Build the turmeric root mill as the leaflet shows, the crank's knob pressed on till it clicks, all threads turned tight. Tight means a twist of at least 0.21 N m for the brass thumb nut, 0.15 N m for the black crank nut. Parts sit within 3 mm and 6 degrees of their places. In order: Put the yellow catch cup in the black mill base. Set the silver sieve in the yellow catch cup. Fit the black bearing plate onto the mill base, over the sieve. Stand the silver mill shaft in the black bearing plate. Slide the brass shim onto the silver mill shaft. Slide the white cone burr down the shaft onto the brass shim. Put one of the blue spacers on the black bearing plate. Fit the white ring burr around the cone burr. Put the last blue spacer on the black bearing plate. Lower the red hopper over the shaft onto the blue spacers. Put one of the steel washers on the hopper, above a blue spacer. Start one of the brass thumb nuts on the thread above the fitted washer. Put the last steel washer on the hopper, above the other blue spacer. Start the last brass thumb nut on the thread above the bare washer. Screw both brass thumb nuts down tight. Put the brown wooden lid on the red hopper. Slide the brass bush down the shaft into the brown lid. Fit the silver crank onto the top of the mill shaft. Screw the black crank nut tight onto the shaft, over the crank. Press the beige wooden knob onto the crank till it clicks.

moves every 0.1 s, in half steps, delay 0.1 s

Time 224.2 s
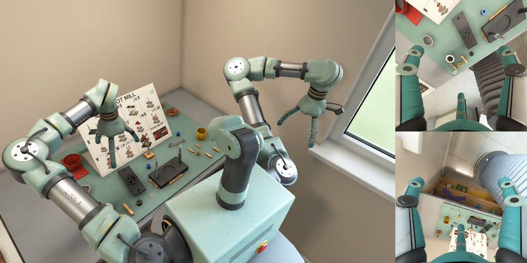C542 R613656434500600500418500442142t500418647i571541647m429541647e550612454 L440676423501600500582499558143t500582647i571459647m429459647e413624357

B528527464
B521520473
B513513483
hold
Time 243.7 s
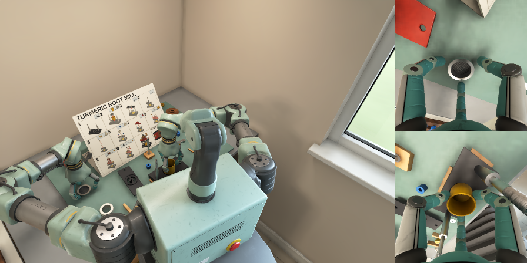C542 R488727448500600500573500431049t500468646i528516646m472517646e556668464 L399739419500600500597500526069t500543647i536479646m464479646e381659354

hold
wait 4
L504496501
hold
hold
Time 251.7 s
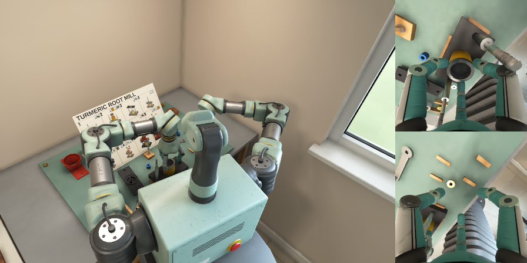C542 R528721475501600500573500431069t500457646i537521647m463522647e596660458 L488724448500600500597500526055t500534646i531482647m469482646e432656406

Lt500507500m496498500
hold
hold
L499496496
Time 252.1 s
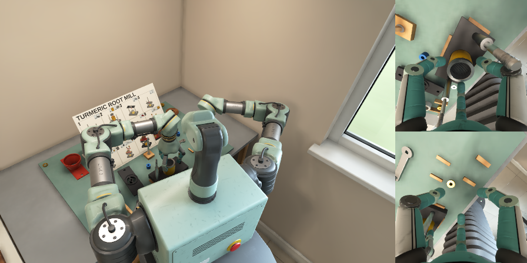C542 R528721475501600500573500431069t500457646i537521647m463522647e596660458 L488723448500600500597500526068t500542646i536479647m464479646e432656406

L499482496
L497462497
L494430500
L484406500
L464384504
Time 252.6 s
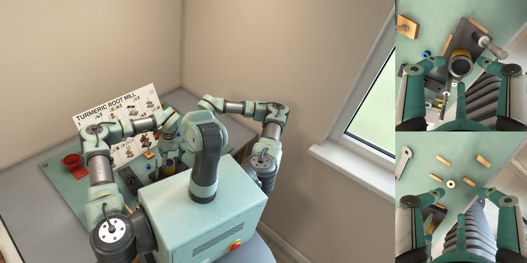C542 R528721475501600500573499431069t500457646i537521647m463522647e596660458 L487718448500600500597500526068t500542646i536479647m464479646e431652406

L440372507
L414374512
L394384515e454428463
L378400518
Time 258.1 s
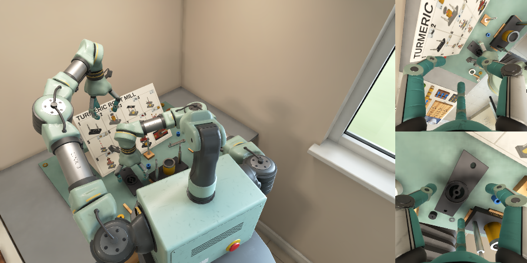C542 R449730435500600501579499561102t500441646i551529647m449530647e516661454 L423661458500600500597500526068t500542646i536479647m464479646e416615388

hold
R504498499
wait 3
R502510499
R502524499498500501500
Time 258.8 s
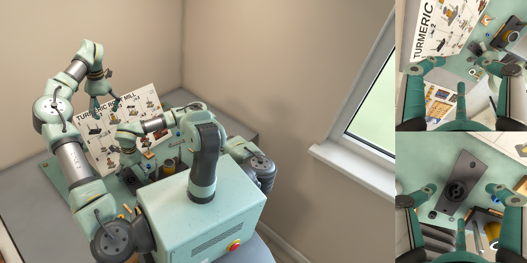C542 R449730435500600501579499561102t500441646i551529647m449530647e516661454 L423661458500600500597500526068t500542646i536479647m464479646e416615388

R502538499
R501540498
R501532498
R501522498
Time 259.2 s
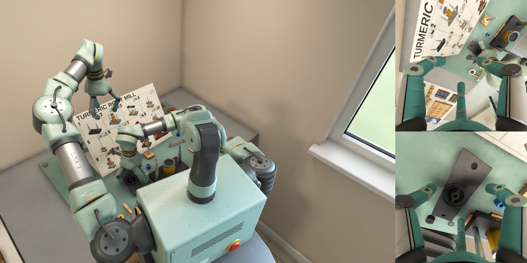C542 R449735435500600500579500561102t500441646i551529647m449530647e516664453 L423661458500600500597500526068t500542646i536479647m464479646e416615388

R502510499
hold
hold
hold
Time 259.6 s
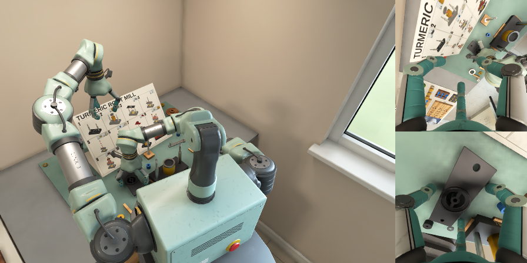C542 R449739435500600500579500561102t500441646i551529647m449530647e516667453 L423661458500600500597500526068t500542646i536479647m464479646e416615388

Rt500508500i496498500m504498500
hold
Rt500506500i496498500m504498500
Rt500501500i496497500m504497500
Ri496497500m504497500
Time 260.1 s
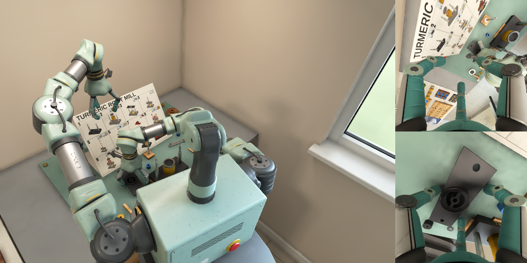C542 R449739435500600500579500561091t500448646i547527647m453528647e516667453 L423661458500600500597500526068t500542646i536479647m464479646e416615388

Ri496497500m504497500
Rt500504500i496498500m504498500
Rt500505500i496498500m504498500
Rt500505500i496498500m504498500
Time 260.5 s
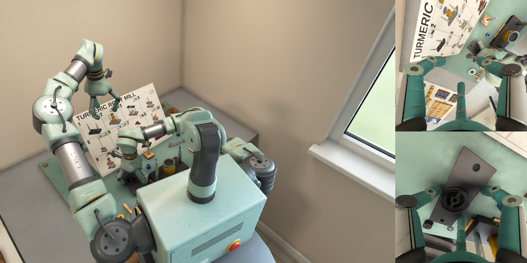C542 R449739435500600500579500561083t500450646i543524647m457525647e516667453 L423661458500600500597500526068t500542646i536479647m464479646e416615388

Rt500499500i496498500m504498500
Rt500499500i496497500m500499500
Ri496497500m499500500
Ri496497500
Ri500499500
Rt500507500i493495499m509495499
Rt500514498i485491496m517490496
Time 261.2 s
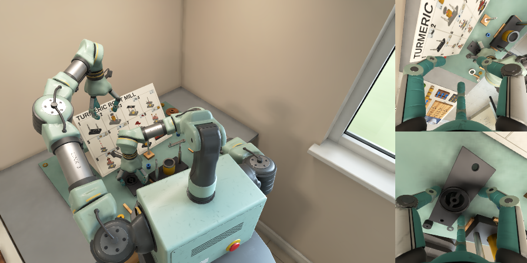C542 R449739435500600500579500561078t500450647i538522647m459524647e516667453 L423661458500600500597500526068t500542646i536479647m464479646e416615388

Rt500519497i478487493m522487494
Rt500519496i483487494m515488495
R502488499t500523495i487485495m512486496
R502472499t500522496i492485496m507486497
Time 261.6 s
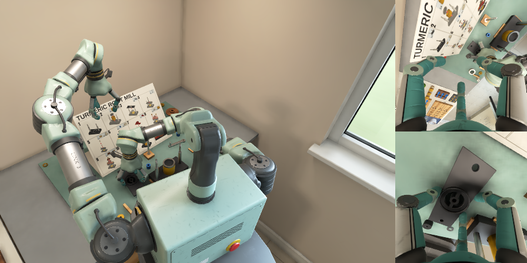C542 R449739435500600500579500561062t500452646i526521645m472521645e516667453 L423661458500600500597500526068t500542646i536479647m464479646e416615388

R507450504501504502500i492484496
R514428513501512502500i493483496m507485497e516466514
R528410525500534500500i494482496m506484496
R538398539500562500500
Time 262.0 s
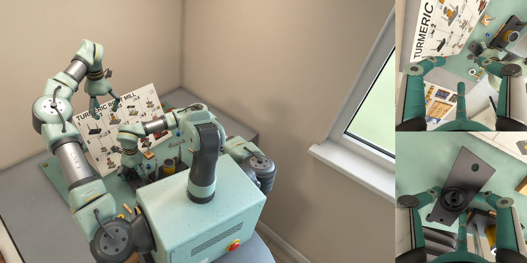C542 R450731437500600500582500557062t500451647i527520645m472520645e518663454 L422661458500600500597500526068t500542646i536479647m464479646e416615388

R549390551500584500500i494483496m505484497
R557386555500594500500
R566388550498598501500i495483496m504484497
R577396539500598500500
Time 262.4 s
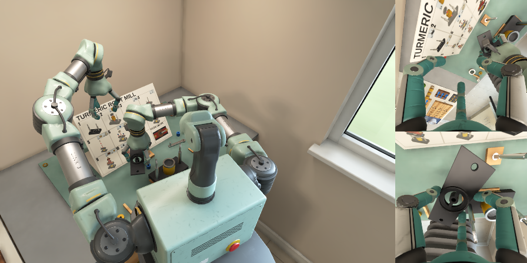C542 R459712446500600500599500512062t500450647i527519645m472519646e526653459 L423661458500600500597500526068t500542646i536479647m464479646e417615388

R595416519500598500500i496482496m503484496e586480524
R615438497500596500500e602496523
R617460482500588500500i497483497m502484497e601512519
R601478476500574500500
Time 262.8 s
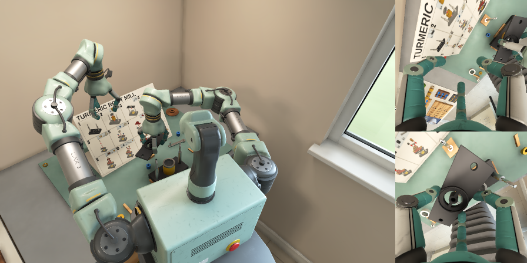C542 R475699449499600500589501454062t500449647i528518645m472518645e541648464 L423661458500600500597500526068t500542646i536479647m464479646e416615388

R574492475499552498500
R550502480499530498500
R531504485
R514502492500502500500
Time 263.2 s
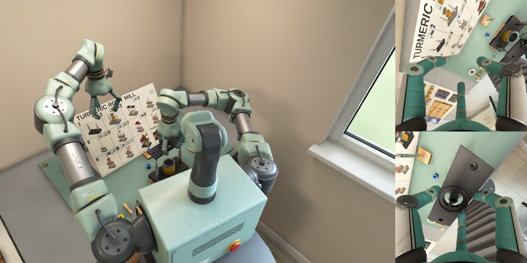C542 R489698446500600500571500430062t500449647i528518646m472518646e554651465 L423661458500600500597500526068t500542646i536479647m464479646e417615388

hold
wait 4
R499494496
hold
hold
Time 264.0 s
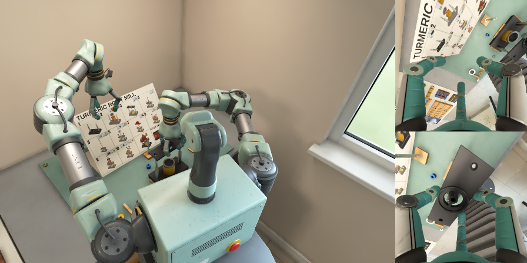C542 R490698445500600500571500430062t500449647i528518646m472518646e556651466 L423661458500600500597500526068t500542646i536479647m464479646e417615388

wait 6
R503506495 Le503498510
R504516493
R506522492
R504522493
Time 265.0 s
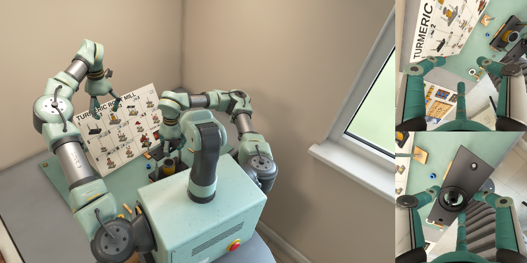C542 R490700445500600500571500430062t500449647i528518646m472518646e556652466 L423661458500600500597500526068t500542646i536479647m464479646e416614388

R503518495
R501512498
R501506498
hold
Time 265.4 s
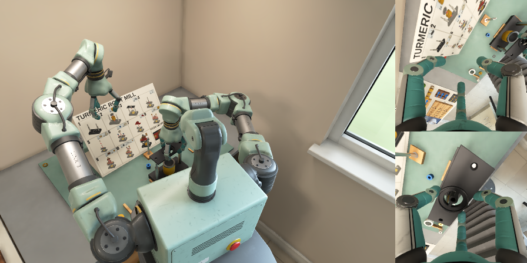C542 R490704445500600500571500430062t500449647i528518646m472518646e557655466 L423662458500600500597500526068t500542646i536479647m464479646e416614388

hold
hold
R501506496
R501518496t500524495i496484496m501485497
R501524496
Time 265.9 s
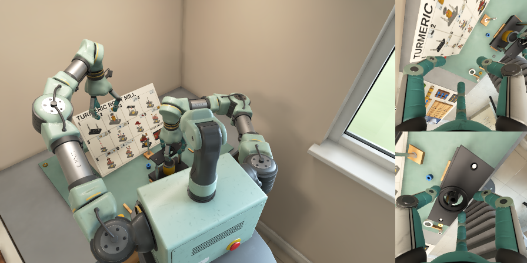C542 R490705445500600500571500430062t500449647i528518646m472518646e557655466 L423661458500600500597500526068t500542646i536479647m464479646e416614388

R499520498t500524496i486490494m514491494
R499510498
hold
R501498496i490487495m509488496
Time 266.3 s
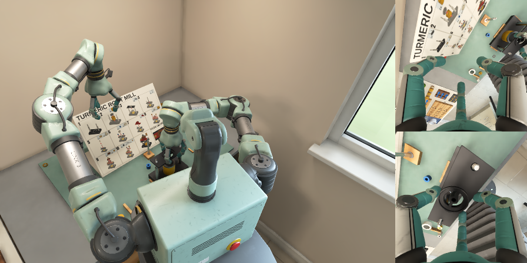C542 R490709445500600500571500430059t500450647i524520645m475520644e557658465 L423661458500600500597500526068t500542646i536479647m464479646e416614388

Ri492486496m506487497
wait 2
Ri493485496m506486497
R499498496
hold
R501498496
Ri494484495m505486496
hold
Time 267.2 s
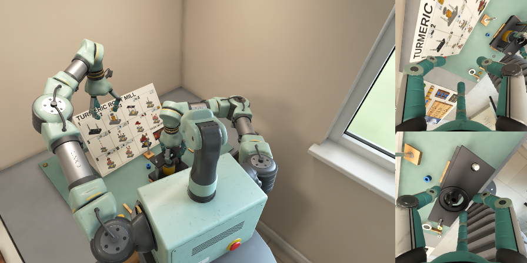C542 R490709444499600500571501430057t500450647i523519645m476519645e557658465 L423661458500600500597500526068t500542646i536479647m464479646e416614388

R501498498
Ri494485496m504486497
R499498498
hold
Ri495484496m503486497
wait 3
R498498499i496484496m502485497
R497498497
R498498494
R503498495
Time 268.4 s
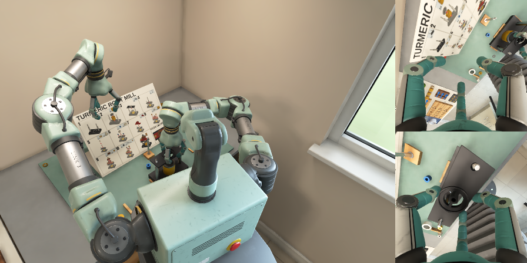C542 R490709445499600500571500430058t500450647i524519645m476519645e557658465 L423661458500600500597500526068t500542646i536479647m464479646e416614388

Ri497484496m501485497
R504498499
R502498499
R500498500
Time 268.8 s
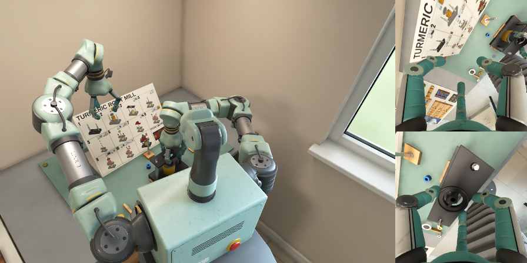C542 R491709444499600500571501430058t500449647i524518644m475518645e557658465 L423662458500600500597500526068t500542646i536479647m464479646e416614388

R498498499i498484497m501485497
hold
R499494496
hold
hold
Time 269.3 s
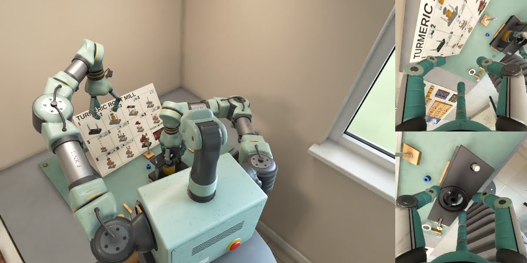C542 R491710445500600500571500430058t500449647i524518645m475518645e557659465 L423661458500600500597500526068t500542646i536479647m464479646e416614388

R501502496
R501512496
R501524496 L501498496
R499528498
R499524498
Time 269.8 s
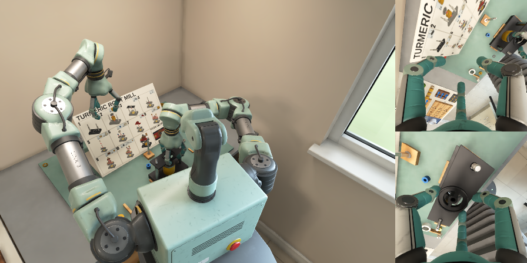C542 R491712444500600500571500430058t500449647i524518645m475518645e557660465 L423661458500600500597500526068t500542646i536479647m464479646e416614388

R499516498
hold
R501500498
hold
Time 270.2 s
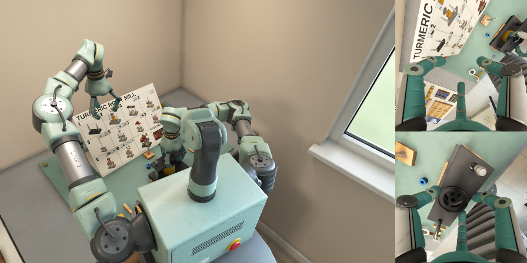C542 R491716445500600500571500430058t500449647i524518645m475518645e557663465 L423661458500600500597500526068t500542646i536479647m464479646e416614388

hold
R499500498t500512499i497495499m502495499 Lt500492500i493504500m507504500
Rt500501500i500500501m501500500 Lt500488500i490506500m510506500
Rt500498500i502500500m499501500 Lt500488500i490506500m510506500
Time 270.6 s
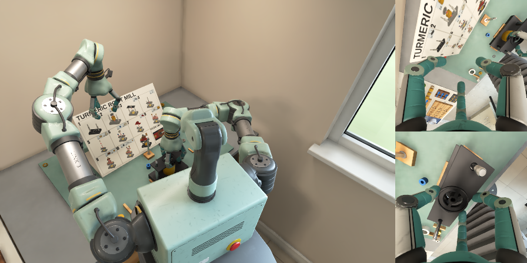C542 R491716445499600500571501430059t500449647i524519645m475519645e558663465 L423661458500600500597500526060t500538646i533481647m467481646e416614388

Rt500497500i503500500m497500500 Lt500489500i490506500m510506500
Rt500497500i504501500m496501500 Lt500490500i490506500m510505500
Rt500493500i513505501m487505501 Lt500497499i495503498m504502499
Rt500486500i528512501m472512501 Lt500498500i498501500m502501500
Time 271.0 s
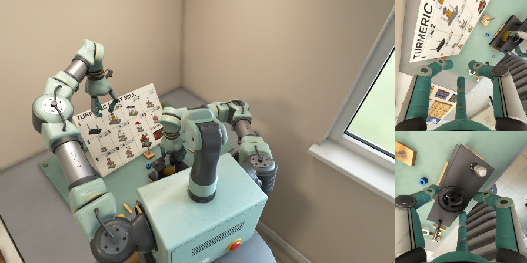C542 R491717445500600500571500430066t500445647i527520645m473520645e558663465 L423661458500600500597500526032t500523646i521488647m479488646e416614388

Rt500491500i523510501m477510501 Lt500499500i498501500m502501500
Rt500498500i514506500m487505500 Lt500494499i493504498m507504498
Rt500504500i504501500 Lt500499500i499501500m501501500
Rt500506500 Lt500496499i495503498m505503498
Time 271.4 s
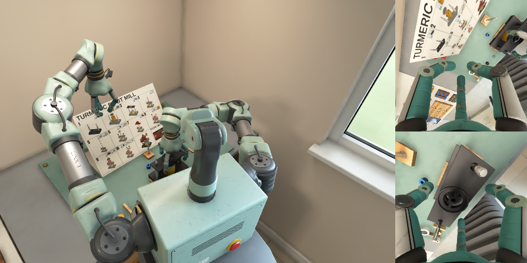C542 R490717445500600500571500430105t500436647i551530647m449530646e558663465 L423661458500600500597500526024t500520646i517490645m483490645e416614388

Lt500502501i502499501m498499501
R504490499 L506498498t500498499i497502499m503502499
R506476500 L515500502t500501501i502498502m498499502
R523464514 L531514508t500501501
R547462533 L550534515
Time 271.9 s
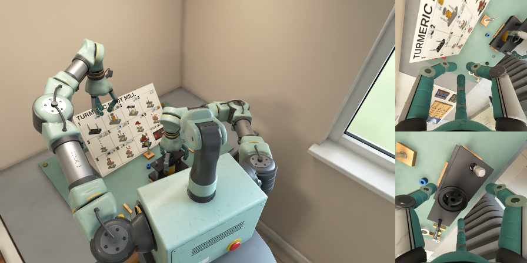C542 R491715445500600500571500430102t500441647i551530647m449530646e558662465 L424661458500600500597500526022t500520646i516491645m484491645e417614388

R576466556 L566558521
R600474574499500498500 L580578527i501500500
R613478585 L588594531
R618482589 L592600532500502500500
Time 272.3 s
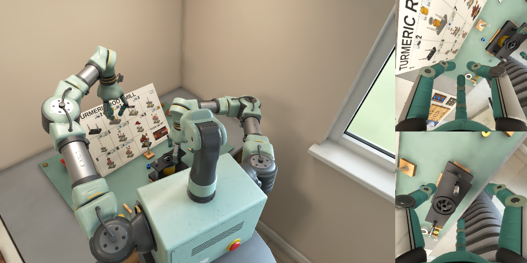C542 R502710453500600500571500430102t500441647i551530647m449530646e571657465 L433670462500600500597500526026t500521647i518489647m483490647e420619393

R611484583 L590604533
R597486571 L587608530
R573490554 L578612526
R550490538 L566616521
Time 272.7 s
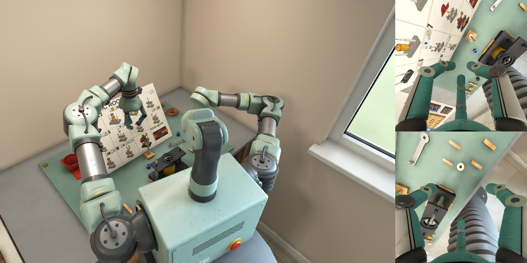C542 R521707469500600500571500430102t500441647i551530647m449530646e591653461 L450689469500600499597501525026t500521647i518489647m483490647e428630401

R531494522 L550610517
L534600511
L520578505
L508556498
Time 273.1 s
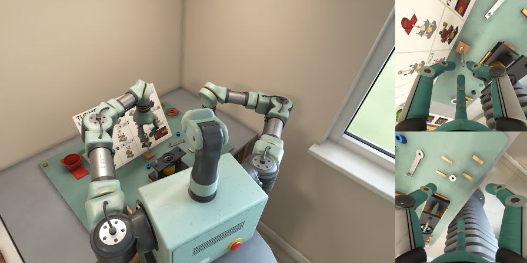C542 R529707475500600500571500430102t500441647i551530647m449530646e597652458 L460709473500600499597500525026t500521647i518489647m483490647e435644407

L503534495
hold
hold
hold
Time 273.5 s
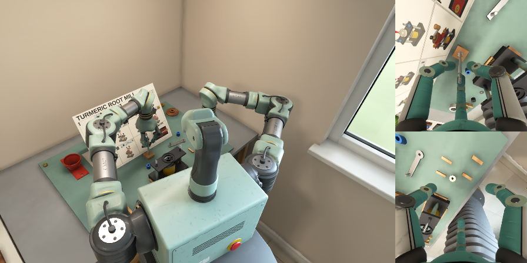C542 R529707475500600500571500430102t500441647i551530647m449530646e597652458 L461717473500600500597500525026t500521647i518489647m483490647e436649407

hold
hold
L497496497
L497494497
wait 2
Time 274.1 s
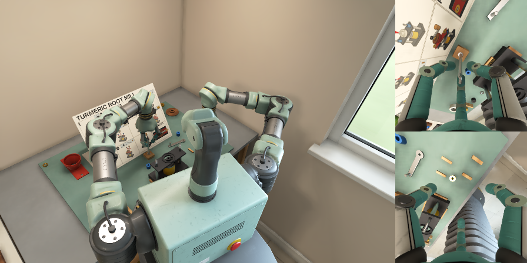C542 R529707475500600500571500430102t500441647i551530647m449530646e597652458 L461717474500600500597500525026t500521647i518489647m483490647e436649407

hold
L499510496
L499524498
L499538498
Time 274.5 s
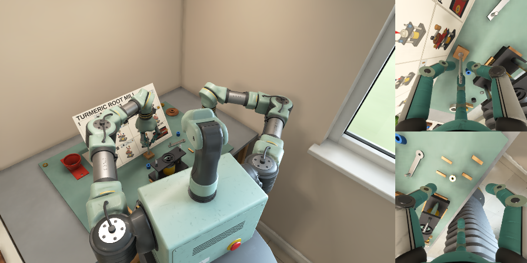C542 R529707475500600500571500430102t500441647i551530647m449530646e597652458 L461718474500600500597500525026t500521647i518489647m483490647e436649407

L499540498
L499532496
L499522496
L499510496
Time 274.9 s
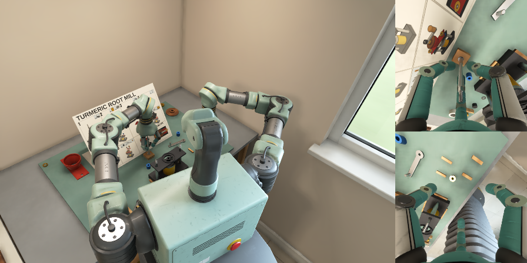C542 R529707475500600500571500430102t500441647i551530647m449530646e597652458 L461725474500600500597500525026t500521647i518489647m483490647e437653408

hold
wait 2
Lt500495500i496502500m504502500
Li495503500m505503500
Lt500495500i495503500m505503500
